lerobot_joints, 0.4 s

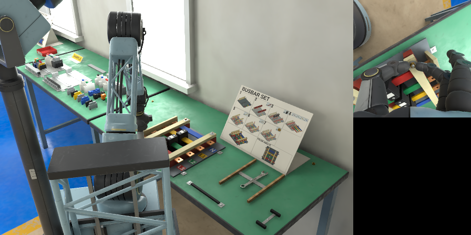R joints 13 32 7 119 -6 18 -6, 673 -71 68, 20 1 -98, 98 6 20, 13, tips 0 -18 157, 30 94 176, 0 18 160, -30 101 174. Torso joints 481. Base. Camera -883 -93 1066, 86 -9 -49, -13 -99 -4
{"j1.pos": 13.2, "j2.pos": 32.1, "j3.pos": 6.9, "j4.pos": 119.0, "j5.pos": -5.9, "j6.pos": 17.7, "j7.pos": -5.7, "grip.pos": 8, "thumb_x.pos": 0.0, "thumb_y.pos": -18.2, "thumb_z.pos": 156.8, "index_x.pos": 30.3, "index_y.pos": 94.4, "index_z.pos": 176.3, "middle_x.pos": 0.0, "middle_y.pos": 17.8, "middle_z.pos": 160.3, "ring_x.pos": -30.3, "ring_y.pos": 100.9, "ring_z.pos": 174.2, "t1.pos": 480.5, "forward.pos": 0.0, "left.pos": 0.0, "turn_left.pos": 0.0}

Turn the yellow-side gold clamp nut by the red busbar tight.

{"j1.pos": 29.0, "j2.pos": 35.0, "j3.pos": 22.9, "j4.pos": 117.0, "j5.pos": -12.6, "j6.pos": 21.9, "j7.pos": -32.5, "grip.pos": 9, "thumb_x.pos": 0.0, "thumb_y.pos": -18.7, "thumb_z.pos": 157.0, "index_x.pos": 30.3, "index_y.pos": 109.6, "index_z.pos": 168.2, "middle_x.pos": 0.0, "middle_y.pos": 17.8, "middle_z.pos": 160.2, "ring_x.pos": -30.3, "ring_y.pos": 114.3, "ring_z.pos": 166.0, "t1.pos": 480.6, "forward.pos": 0.0, "left.pos": 0.0, "turn_left.pos": 0.0}
